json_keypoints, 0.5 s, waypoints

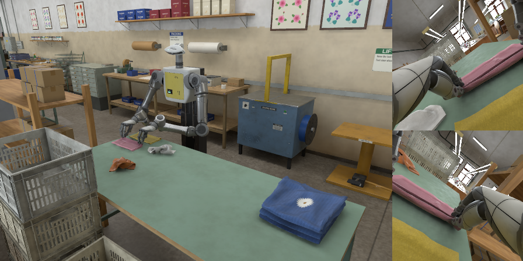R 577 -124 840, 50 1 -87, 87 0 50, 1, tips 17 39 135, 25 57 137, 9 57 137, -11 51 131. L 576 78 838, 50 0 -87, -87 0 -50, 0, tips 17 -40 135, 25 -55 136, 8 -56 137, -11 -52 132. Base. Camera 1750 1651 1600, -71 -62 -33, -65 76 -1
{"right": {"points": [517.3, -125.0, 943.9, 568.2, -124.3, 834.7, 586.7, -124.3, 845.3], "thumb": [16.6, 39.4, 134.9], "index": [24.5, 56.8, 136.5], "middle": [8.6, 56.9, 137.3], "ring": [-11.2, 51.1, 131.5]}, "left": {"points": [516.1, 78.2, 942.1, 567.2, 78.1, 833.1, 584.6, 78.2, 843.1], "thumb": [16.7, -39.6, 135.0], "index": [25.0, -55.4, 136.1], "middle": [8.1, -56.1, 136.9], "ring": [-11.2, -51.8, 131.7]}, "base": [0.0, 0.0, 0.000]}

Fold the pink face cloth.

{"right": {"points": [505.4, -125.2, 932.2, 556.5, -124.5, 823.1, 573.8, -124.5, 833.1], "thumb": [20.9, 73.7, 120.1], "index": [20.4, 35.3, 126.8], "middle": [5.8, 42.8, 129.8], "ring": [-11.3, 51.1, 131.5]}, "left": {"points": [504.7, 78.6, 931.1, 555.5, 78.5, 821.9, 572.8, 78.6, 831.9], "thumb": [21.4, -74.4, 119.2], "index": [20.0, -34.7, 126.9], "middle": [5.9, -43.9, 130.5], "ring": [-11.2, -51.6, 131.6]}, "base": [0.0, -0.2, 0.000]}
